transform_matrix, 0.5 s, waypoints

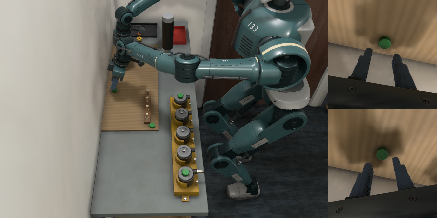R 622 -160 60, 11 7 -99, -50 87 1, 36. L 648 14 58, 34 0 -94, 0 100 0, 36. Base. Camera 455 1027 1049, -1 -66 -75, -100 2 0
right matrix: -0.858 -0.501 0.114 0.622 -0.495 0.866 0.073 -0.160 -0.135 0.006 -0.991 0.060; gripper: 0.036
left matrix: -0.942 0.001 0.335 0.648 0.001 1.000 -0.001 0.014 -0.335 -0.001 -0.942 0.058; gripper: 0.036
base: 0.000 0.000 0.000

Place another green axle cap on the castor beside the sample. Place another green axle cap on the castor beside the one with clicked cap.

right matrix: -0.858 -0.500 0.117 0.621 -0.495 0.866 0.071 -0.159 -0.137 0.003 -0.991 0.029
left matrix: -0.942 0.001 0.337 0.651 0.001 1.000 0.000 0.016 -0.337 0.000 -0.942 0.031
